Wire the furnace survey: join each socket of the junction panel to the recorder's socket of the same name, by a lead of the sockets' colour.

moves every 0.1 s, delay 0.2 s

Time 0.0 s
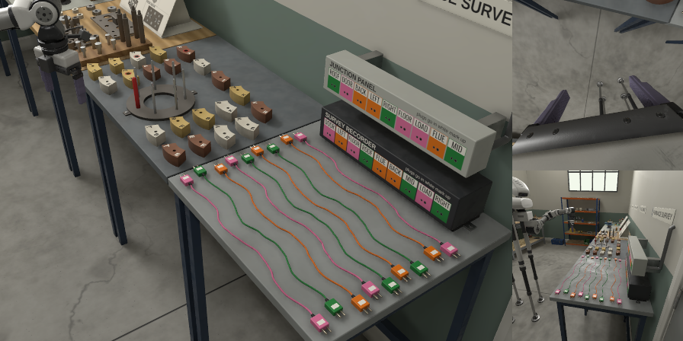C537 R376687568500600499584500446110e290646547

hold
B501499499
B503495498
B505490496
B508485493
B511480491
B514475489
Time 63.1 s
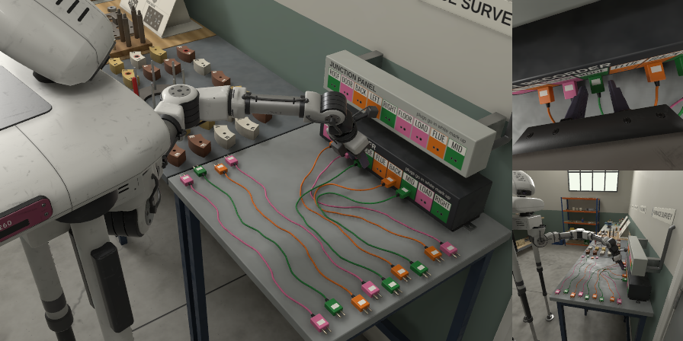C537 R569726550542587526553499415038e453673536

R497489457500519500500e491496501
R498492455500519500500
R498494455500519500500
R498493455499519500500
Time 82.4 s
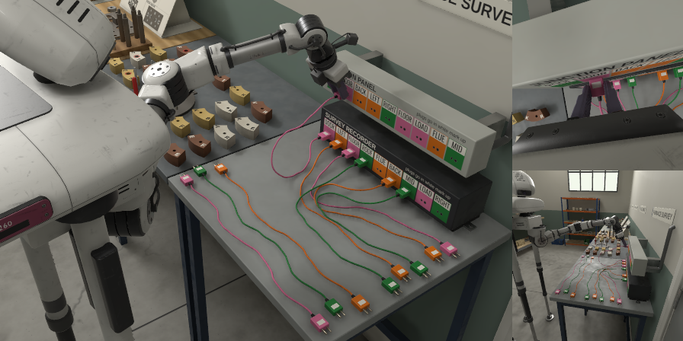C537 R557689574542587527555500417024e447659535

hold
hold
hold
hold
hold
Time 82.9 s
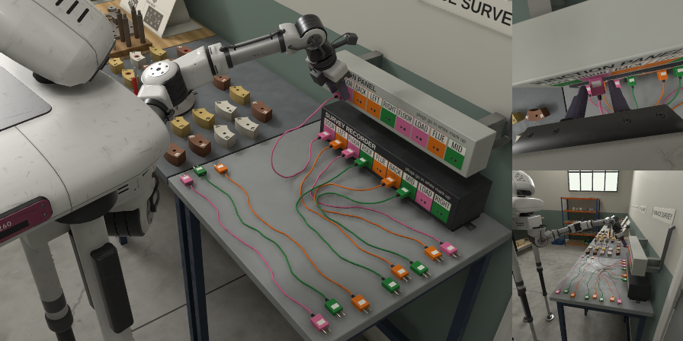C537 R556689574542587527555500417038e447659535

hold
R497494497
R495489492500501500500
R496489477500507500500e489492499
R500495462499513500500
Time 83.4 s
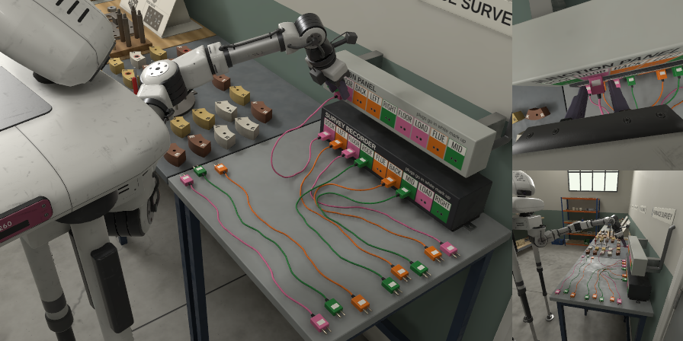C537 R556687573542587527555500416038e447659535

R505502451500516500500
R509507447500518500500
R510512445500519500500e499509502
R511513445499519500500e501507501
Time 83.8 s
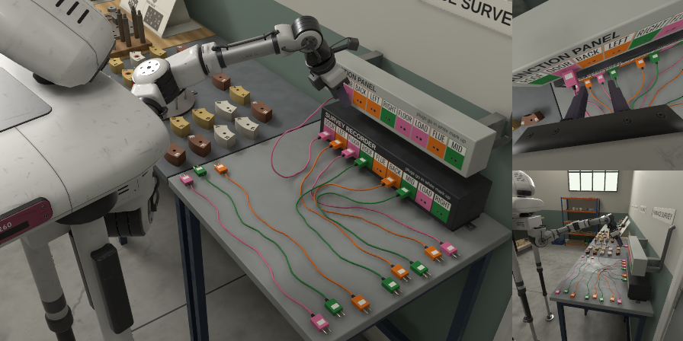C537 R556686557546587519538500408038e442658535

R511513445499519500500
R511514445500520500500
R510515446500520500500
R510515446500519500500e512511501
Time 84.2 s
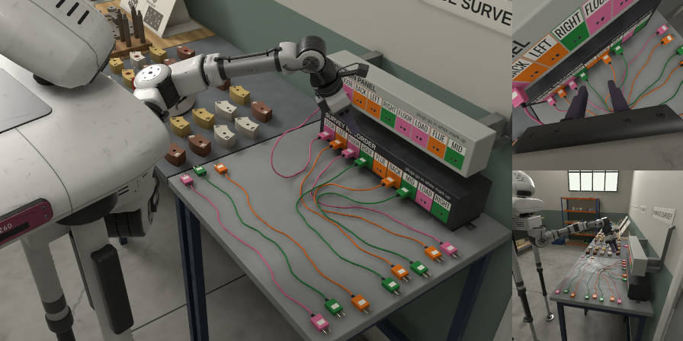C537 R560691533550587505511500401038e443662536

R510515446500519500500e514509500
R510516447500519500500e517509499
R510518447500519501500e521511498
R509517447500519500500e523512497
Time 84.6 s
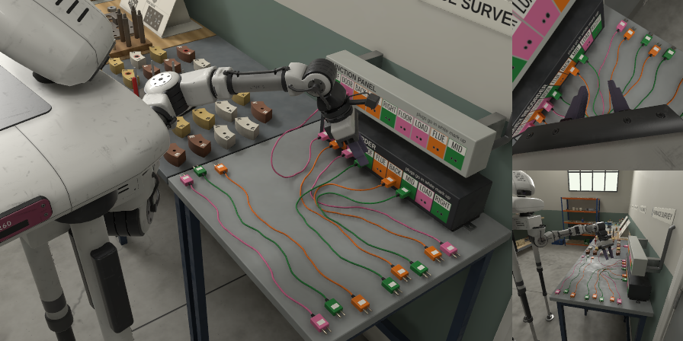C537 R563698510549587492483500402038e448667536

R509518447499519500500e524512496
R508519448499519500500
R508522448500519500500
R508525449500519500500
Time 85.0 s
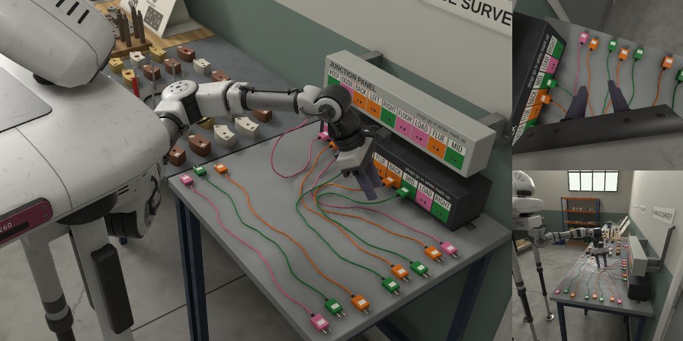C537 R567705487545587478456500410038e457672535

R507527452500519500500e527515491
R506529454500519500500e526515490
R504531458500518500500e523518490
R504532464500516500500e520520490
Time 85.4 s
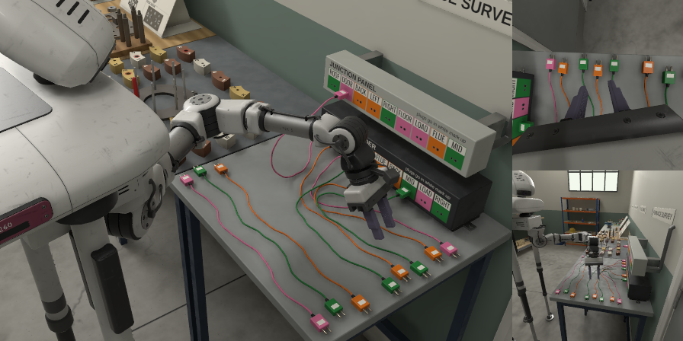C537 R569718464535587465430500429038e472680530

R502526476500512500500e514516492
R501518487500508500500e508510495
R500509496500504500500
hold
